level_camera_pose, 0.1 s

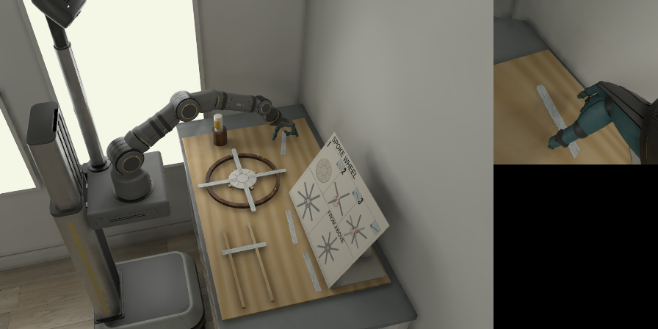R 137 1280 1512, 0 100 0, 97 0 23, 59, tips 17 -9 104, 13 89 104, 5 37 65. Base. Camera 1330, -1 69 73, 100 2 0
R534820628500600500597500523059t500500500i500500500m500500500 B500500500

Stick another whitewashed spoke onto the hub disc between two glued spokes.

R534821628500600500598500519047t496510497i500490499m500500497
